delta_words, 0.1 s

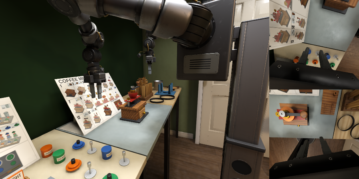R 114 60 946, 0 100 0, 19 0 98, 38. L -209 152 634, 0 100 0, 90 0 -44, 34. Base. Camera 1227, -1 19 98, 100 4 0

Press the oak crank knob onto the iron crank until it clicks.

R right 50 away 1 tipaway 0 L near 1 B500500500
